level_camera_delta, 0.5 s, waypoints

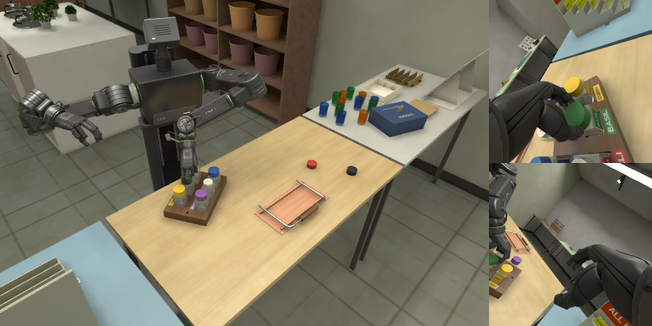R -470 617 894, 47 87 -18, 81 -50 -31, 55, tips 12 6 104, 20 73 105, 5 73 105, -8 34 55, -18 33 50. L -207 863 1012, 1 100 0, -9 0 100, 36, tips 12 -15 104, 21 -63 105, 5 -63 104, -8 -33 53, -18 -33 48. Base. Camera 970, 1 61 79, 100 -2 0

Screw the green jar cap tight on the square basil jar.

R500500500500500500499t500500500i500500500m500501500r500500499l500500500 L499507501501597500486t502487498i498509498m501505500r500500496l500500497 B500500500
